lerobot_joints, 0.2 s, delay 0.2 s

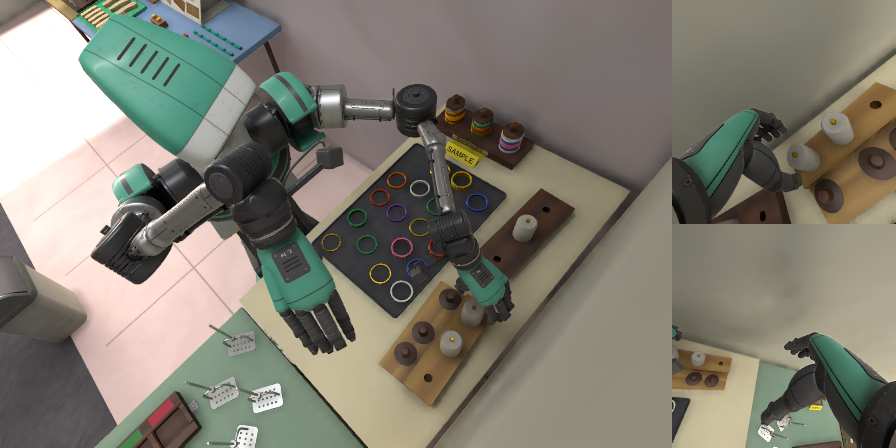R joints 133 6 -76 52 -106 102 -128, 586 -17 472, 0 0 -100, 99 -17 0, 96, tips 15 -12 123, 21 106 124, 4 106 125, -13 107 122, -28 104 102. L joints 97 48 -85 84 63 -66 45, 663 242 129, -1 0 -100, -100 -6 1, 69, tips 15 -5 124, 21 -88 125, 4 -89 125, -12 -89 122, -28 -91 109. Torso joints 202. Base. Camera 799 -31 985, -51 16 -85, 58 79 -20
{"right_j1.pos": 133.2, "right_j2.pos": 5.8, "right_j3.pos": -76.1, "right_j4.pos": 51.7, "right_j5.pos": -105.6, "right_j6.pos": 102.4, "right_j7.pos": -128.3, "right_grip.pos": 100, "right_thumb_x.pos": 14.9, "right_thumb_y.pos": -12.0, "right_thumb_z.pos": 123.1, "right_index_x.pos": 21.1, "right_index_y.pos": 105.6, "right_index_z.pos": 124.2, "right_middle_x.pos": 3.9, "right_middle_y.pos": 106.3, "right_middle_z.pos": 125.3, "right_ring_x.pos": -12.6, "right_ring_y.pos": 106.7, "right_ring_z.pos": 121.6, "right_little_x.pos": -28.2, "right_little_y.pos": 104.4, "right_little_z.pos": 102.2, "left_j1.pos": 97.2, "left_j2.pos": 48.1, "left_j3.pos": -84.5, "left_j4.pos": 84.4, "left_j5.pos": 62.8, "left_j6.pos": -65.5, "left_j7.pos": 44.5, "left_grip.pos": 72, "left_thumb_x.pos": 14.7, "left_thumb_y.pos": -4.7, "left_thumb_z.pos": 124.0, "left_index_x.pos": 21.2, "left_index_y.pos": -88.5, "left_index_z.pos": 125.4, "left_middle_x.pos": 4.4, "left_middle_y.pos": -88.8, "left_middle_z.pos": 125.1, "left_ring_x.pos": -12.3, "left_ring_y.pos": -89.0, "left_ring_z.pos": 121.8, "left_little_x.pos": -27.9, "left_little_y.pos": -90.6, "left_little_z.pos": 108.7, "t1.pos": 202.4, "forward.pos": 0.0, "left.pos": 0.0, "turn_left.pos": 0.0}

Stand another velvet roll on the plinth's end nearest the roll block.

{"right_j1.pos": 133.2, "right_j2.pos": 5.8, "right_j3.pos": -76.2, "right_j4.pos": 51.7, "right_j5.pos": -105.7, "right_j6.pos": 102.4, "right_j7.pos": -128.3, "right_grip.pos": 100, "right_thumb_x.pos": 14.9, "right_thumb_y.pos": -12.0, "right_thumb_z.pos": 123.1, "right_index_x.pos": 21.1, "right_index_y.pos": 105.6, "right_index_z.pos": 124.3, "right_middle_x.pos": 3.9, "right_middle_y.pos": 106.3, "right_middle_z.pos": 125.3, "right_ring_x.pos": -12.6, "right_ring_y.pos": 106.7, "right_ring_z.pos": 121.6, "right_little_x.pos": -28.2, "right_little_y.pos": 104.3, "right_little_z.pos": 102.2, "left_j1.pos": 95.8, "left_j2.pos": 48.3, "left_j3.pos": -84.8, "left_j4.pos": 84.5, "left_j5.pos": 61.8, "left_j6.pos": -64.2, "left_j7.pos": 45.1, "left_grip.pos": 64, "left_thumb_x.pos": 14.7, "left_thumb_y.pos": -10.6, "left_thumb_z.pos": 124.0, "left_index_x.pos": 21.2, "left_index_y.pos": -84.5, "left_index_z.pos": 125.4, "left_middle_x.pos": 4.4, "left_middle_y.pos": -84.8, "left_middle_z.pos": 125.1, "left_ring_x.pos": -12.4, "left_ring_y.pos": -85.5, "left_ring_z.pos": 121.8, "left_little_x.pos": -28.0, "left_little_y.pos": -85.6, "left_little_z.pos": 108.7, "t1.pos": 202.4, "forward.pos": 0.0, "left.pos": 0.0, "turn_left.pos": 0.0}
